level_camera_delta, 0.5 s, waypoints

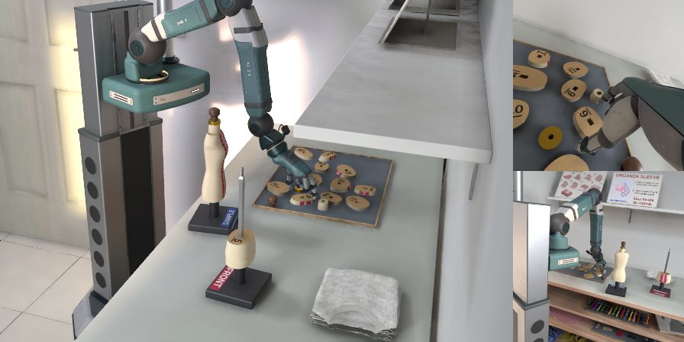R 162 822 1647, 20 97 17, 69 -2 -72, 54, tips 15 -1 124, 15 93 126, 6 44 74. Base. Camera 861, 1 42 91, 100 -3 0

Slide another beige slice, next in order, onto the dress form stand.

R501500503466447522501t500500500i500500500m500500500 B500500500
